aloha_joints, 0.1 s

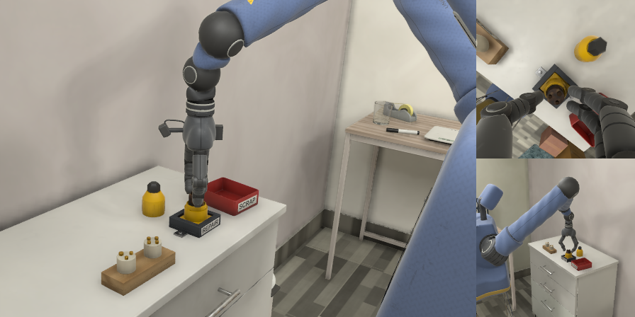R joints 135 16 -126 115 -54 30 -135, 659 -6 87, 1 -1 -100, 77 -64 1, 43, tips 0 -33 177, 15 32 178, -15 32 178. Torso joints 459. Base. Camera -102 736 553, 62 -71 -34, -74 -67 7
[2.353, 0.275, -2.194, 2.003, -0.939, 0.523, -2.357, 0.28, 0.000, -0.033, 0.177, 0.015, 0.032, 0.178, -0.015, 0.032, 0.178, 0.459, 0.000, 0.000, 0.000]

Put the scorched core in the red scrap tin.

[2.343, 0.275, -2.197, 2.006, -0.935, 0.511, -2.356, 0.21, 0.000, -0.028, 0.177, 0.015, 0.027, 0.178, -0.015, 0.027, 0.178, 0.459, 0.000, 0.000, 0.000]
